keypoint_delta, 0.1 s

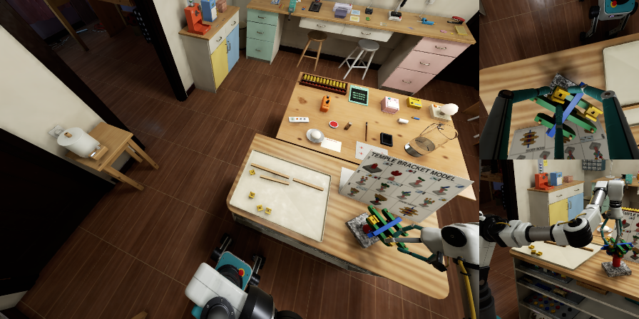R 626 737 18, -1 100 1, -43 -1 90, 42, tips 0 -27 199, 24 14 199, -24 14 199. Base. Camera 932, -1 88 48, 100 1 0

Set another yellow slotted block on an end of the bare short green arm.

R499483501502499498502500498t500500500i499500500m500500500 B500500500
